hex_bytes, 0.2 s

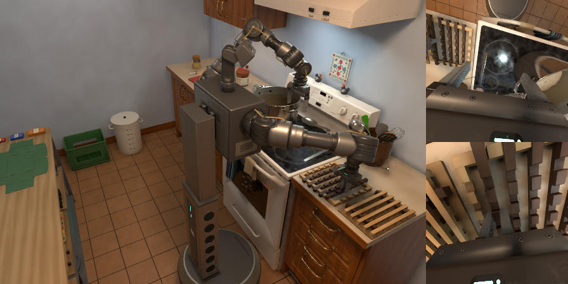R 652 1053 1148, 0 100 0, -46 0 89, 15. L 433 729 1448, 0 100 0, -47 0 88, 110. Base. Camera 2000, -1 55 83, 100 1 0

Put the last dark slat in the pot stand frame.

8027FD891800800800FFF800800800800800800000800800800
